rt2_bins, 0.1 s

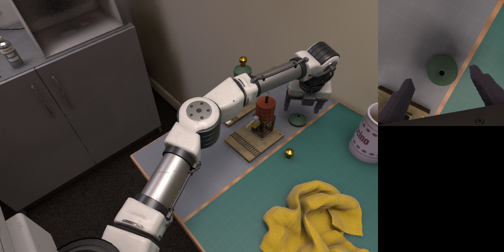R 957 131 66, 16 13 -98, 61 -79 0, 82. Base. Camera 335 -157 699, 36 57 -74, 77 -63 -10

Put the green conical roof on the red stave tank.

0 128 128 125 128 128 128 66 128 128 128
